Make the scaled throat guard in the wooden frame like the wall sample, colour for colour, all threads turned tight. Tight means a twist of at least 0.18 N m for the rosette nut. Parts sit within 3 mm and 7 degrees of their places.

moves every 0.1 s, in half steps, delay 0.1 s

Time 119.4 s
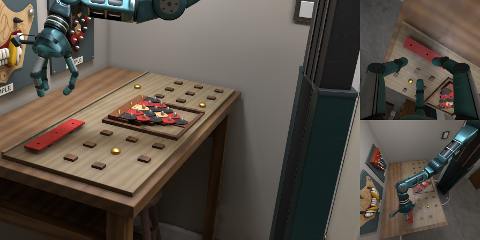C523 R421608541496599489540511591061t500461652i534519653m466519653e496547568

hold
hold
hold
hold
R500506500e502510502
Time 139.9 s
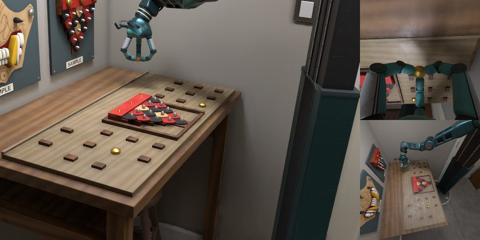C523 R471619664500600500582500558021t500480636i516509637m485509636e526544625

R505498483500492500500
R506500470500488500500
R506500458500482500500
R509500443500476500500
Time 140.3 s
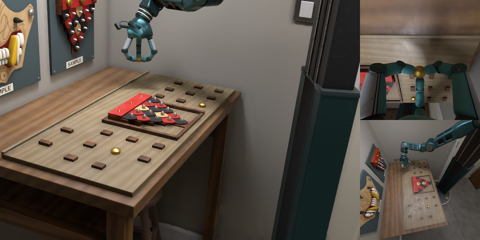C523 R472619660500600500577500563021t500480636i516509637m485509636e528550620

R512498435500470500500
R513500430500468500500
R512500428500466500500
R514500426498466500500
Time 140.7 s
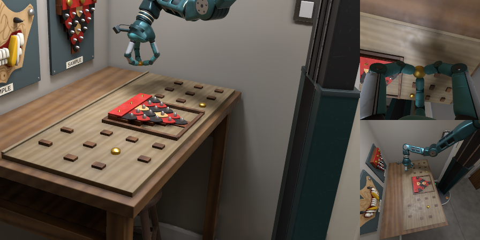C523 R475619646500600501561500579021t500480636i516509637m485509636e532559611

R512500426498466498500
R512508428500468498500
R513518430500470500500
R511528441498472500500
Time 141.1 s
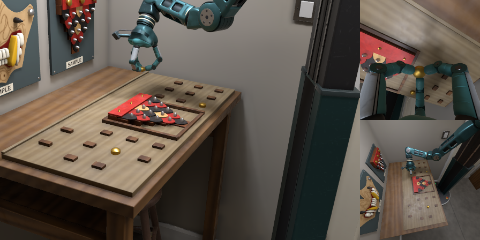C523 R478620630500600501540499592021t500480636i516509637m485509636e535565601

R507534454498478500500
R504536471500486498500
R503530485
R501518496500498500500
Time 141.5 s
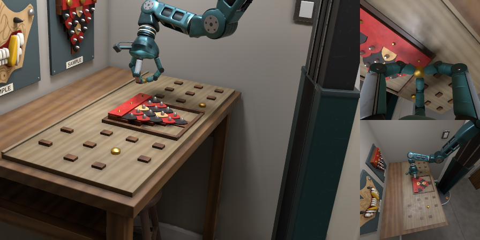C523 R479628621501600500526500596021t500480636i516509637m485509636e536567598

hold
hold
hold
R500512502
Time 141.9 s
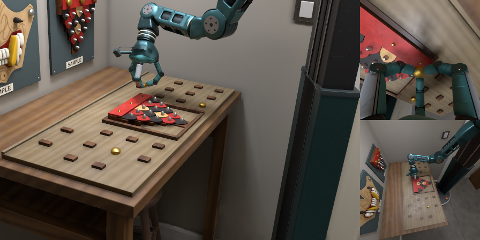C523 R479629621500600500526500597021t500480636i516509637m485509636e536567598

R498526502
R499530504
R500526502
R502520502
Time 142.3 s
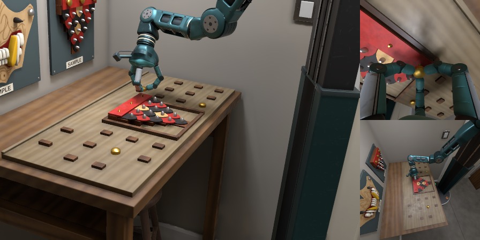C523 R479634621500600500526500597021t500480636i516509637m485509636e535566599

R500514500
R500508500
R500506500i487493490m512493492
hold
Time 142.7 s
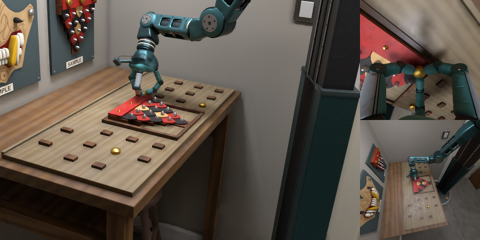C523 R479637621500600500526500597021t500480636i516509637m485509636e535566599

hold
R502500500500546500500t500506496i489494492m510495494
R502500500500592500500t500505497i490495493m508496495
R502500498500610500500m509495495
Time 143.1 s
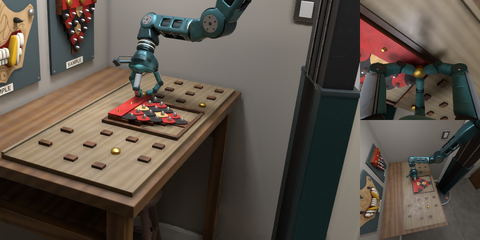C523 R479638621501600500547500588021t500480636i516509636m485509636e540569596

R502500498500610502500t500506496i489494491m510494493
R502500498500610502500t500507496i487493491m512494493
R502502498500610500500t500506497i490494493m509495494
R501502496500602500500t500502499i496498498m503498498
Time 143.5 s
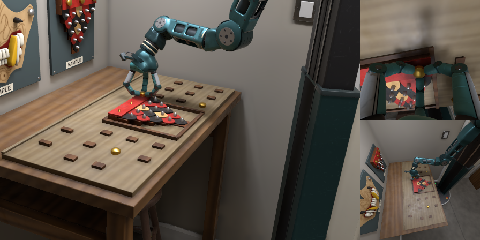C523 R480638621501600500597499525021t500479636i515509636m485509636e550574586

R501500496500594502500t500499500i501500500m499500500
R500500498500570502500t500499500i501501500m499501500
R500502498502532500500t500498500i502501500m498501500
Rt500498500i502501500m498501500
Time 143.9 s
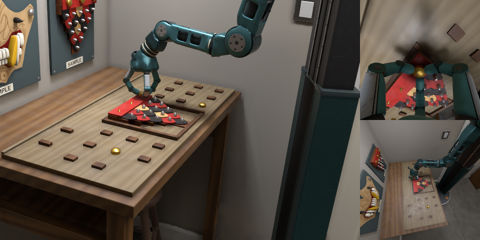C523 R479638621500600499594500467024t500478636i517510637m483510637e553575582

Rt500496500i503502500m497502500
R500500500
R500500500500478500500t500499500i502501500m497502500
R500500502500442500500t500501500
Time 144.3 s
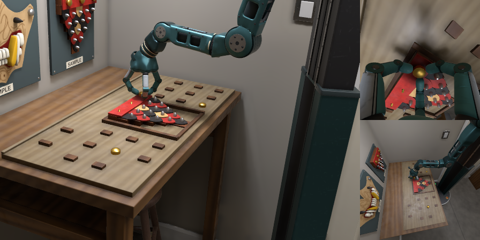C523 R480638620500600500595500468031t500474636i520512637m481511637e553575582

R500498502500416500500
R498498502500400500500
R499500504500392500500
R497500505498390500500
